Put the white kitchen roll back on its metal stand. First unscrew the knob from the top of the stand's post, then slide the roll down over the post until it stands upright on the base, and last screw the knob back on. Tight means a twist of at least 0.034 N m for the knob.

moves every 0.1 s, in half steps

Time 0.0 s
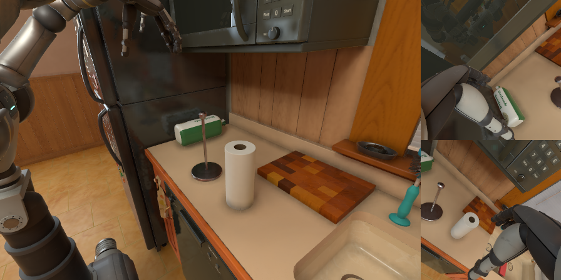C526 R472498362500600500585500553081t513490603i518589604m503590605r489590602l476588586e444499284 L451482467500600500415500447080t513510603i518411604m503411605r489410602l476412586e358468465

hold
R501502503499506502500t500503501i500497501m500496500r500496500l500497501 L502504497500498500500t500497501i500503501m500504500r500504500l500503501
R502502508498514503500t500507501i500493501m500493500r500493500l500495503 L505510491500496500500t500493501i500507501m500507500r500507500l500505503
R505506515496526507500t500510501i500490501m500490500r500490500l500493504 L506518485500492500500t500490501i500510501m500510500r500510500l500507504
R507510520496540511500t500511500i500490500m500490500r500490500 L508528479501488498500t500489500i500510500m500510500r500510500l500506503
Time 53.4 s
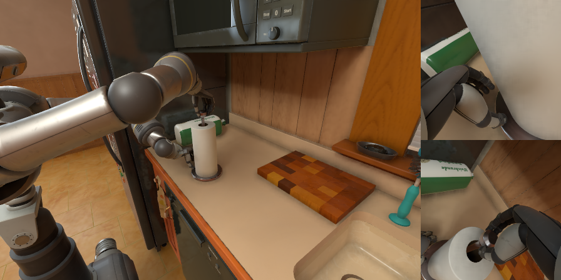C526 R491559442500600500564500577025t513522604i517559605m504560605r489554602l477556592e465519345 L477622451538592508475518405045t512490605i518432606m503431605r490431602l477429591e398553469

R502504501500580500500
R502504501500588500500e475462553
R502504501498590499500
R502504501497590501500 Lt501501500
R502504501499588502500
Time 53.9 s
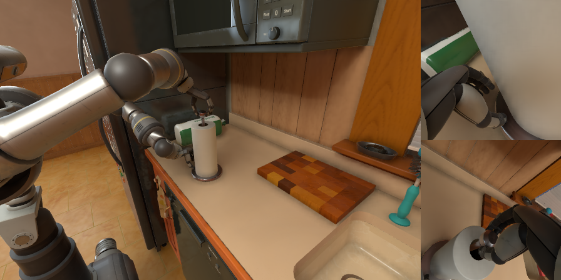C526 R491559443500600500600500505025t513522604i518559605m504560605r489554602l477556592e459511360 L477623451538592508475518405045t513490604i518432606m503431605r490431602l477429591e398553469

R503504499500588500500
R501504498500586500500
R500504500499572502500
R500504500499552502500
R500504500499526502500 L500506500
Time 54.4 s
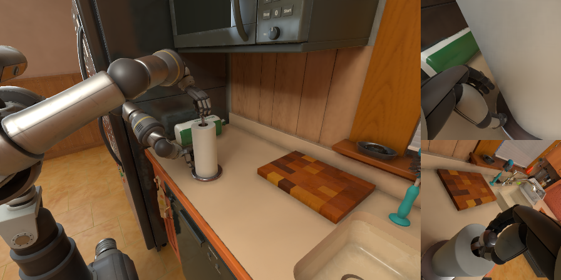C526 R491559443501600501583500445025t513522604i518560605m504560605r489554602l477556592e451514378 L477623451538592508475518405046t513490604i518432606m503431605r490431602l477429591e398553469

R500504500499508502500 Lt500500501
hold
hold
R500500500t500508499i500494499m500497500 Lt499501500
R501500503t500499500i500499500m500499500
R501500503i500501500m500501500r500501500l500501500
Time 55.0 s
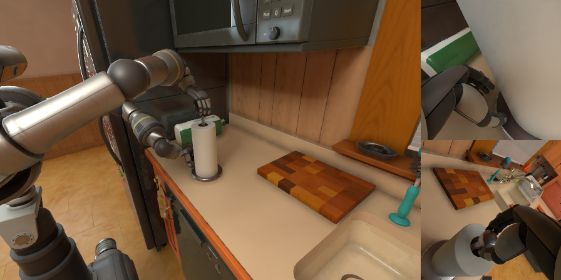C526 R491559443500600500582500443027t513521604i518560605m504560605r489554602l477556592e450515379 L477622451538592508475518405045t513489605i518432606m503431605r490431602l477429591e398553469

R501500503499498502500
R500500500499496502500t500500499i500501500m500501500r500502500l500502500
R500500500502494501500t500499500i500501500m500501500r500502500l500502500 Lt499502500
R502500501505480508500t500495500i500505500m500505500r500506500l500506500
R504500500505460515500t500491501i500509500m500508500r500512500l500512500
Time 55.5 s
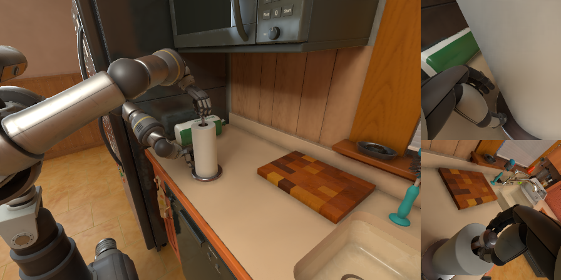C526 R491559443498600501587503450032t513519604i518563605m504563605r489557602l477559592e452514377 L477622451538592508475518405045t513490605i518432606m503431605r490431602l477429591e398553469

R504500500506436522500i500507500m500507500r500511500l501510500
R504502500504418528500t500495500i500502500m500503500l500507500
R503502502499412532500m500499500r500503500
R504500505494410534500m500499500l500501500
R503500507490410532500t500499500
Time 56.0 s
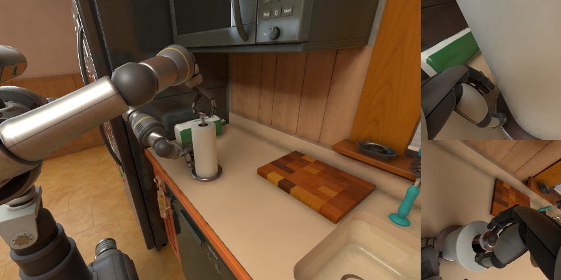C526 R491559443473596490594529520045t513511604i518569606m504569605r489569602l477571592e459517366 L477622451538592508475519405045t513490605i518432606m503431605r490431602l477429591e398553469

R503502507485412528500
R501504505485428521500
R497504505487448513500
R499502502494472506500
hold
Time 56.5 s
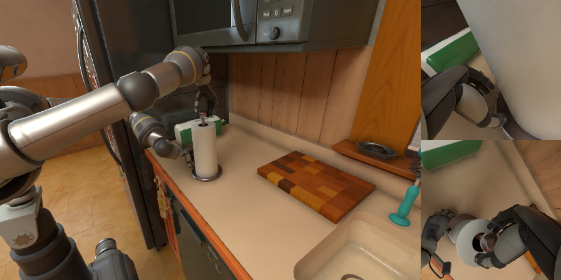C526 R491559443470588463563547562046t513510604i518569606m504569605r489569602l477570592e456522375 L477622451538592508475518405045t513490605i518432606m503431605r490431602l477429591e398553469

hold
R500500500498500499500
hold
Rt500502500i500498500m500498500r500498500l500499500
Rt500506500i500495500m500495500r500495500l500496500
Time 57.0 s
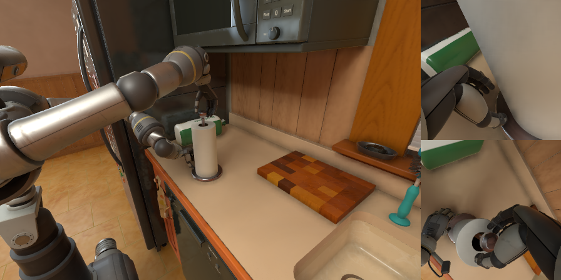C526 R491559443471588463563547562045t513510604i518568606m504568605r489568602l477570592e456522375 L477622451538592508475518405045t513490605i518432606m503431605r490431602l477429591e398553469

Rt500509500i500492500m500492500r500492500l500493500 Lt498502500
R502502501499502502500t500511500i500490500m500490500r500490500l500491500
Rt500501500i500499500m499500500r500495500l500494500
R500500500500502500500t500503499i500499499m500500499
R501500498500506500500t500507498i500498499m500499499
